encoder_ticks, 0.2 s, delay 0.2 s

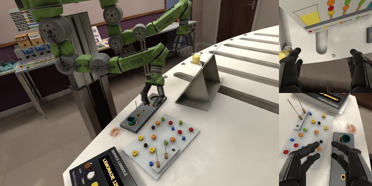R joints -32 -1 70 33 85 150 -49, 501 -83 130, 6 -55 -83, -99 -14 2, 31, tips 18 -23 146, 18 23 147, -18 23 147, -18 -23 147. L joints 34 -5 97 27 74 -163 114, 449 443 241, 0 0 -100, -28 -96 0, 126, tips 18 74 147, 18 -74 147, -18 -74 147, -18 74 147. Torso joints 823. Base. Camera 881 -604 595, -55 65 -52, 80 58 -14
1685,2038,2843,2421,3020,3753,1495,31,18,-23,146,18,23,147,-18,23,147,-18,-23,147,2431,1990,3146,2354,2887,189,3343,126,18,74,147,18,-74,147,-18,-74,147,-18,74,147,823,0,0,2048

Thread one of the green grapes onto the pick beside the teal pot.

1701,2221,2562,2442,3163,3590,1669,31,18,-23,146,18,23,147,-18,23,147,-18,-24,147,2432,1989,3150,2352,2896,179,3352,126,18,74,147,18,-74,147,-18,-74,147,-18,74,147,822,0,0,2048
